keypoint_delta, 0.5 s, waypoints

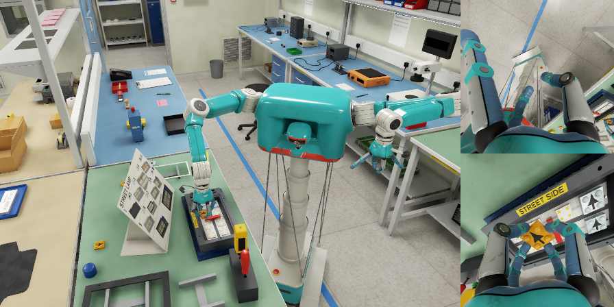R -136 956 1070, -2 100 -3, 83 3 55, 36, tips 0 -25 123, 25 0 123, 0 25 123, -24 0 123. L 553 760 1082, 0 100 1, -1 1 -100, 22, tips 0 18 123, 95 0 110, 0 -18 124, -96 0 108. Base. Camera 1071, -1 53 85, 100 3 0

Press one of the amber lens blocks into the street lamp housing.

R537539449495497506481501468t500505499i493500498m500494498r507500498 L501500500499501495499500504t500499500i502500498m500500500r501500501 B499500500
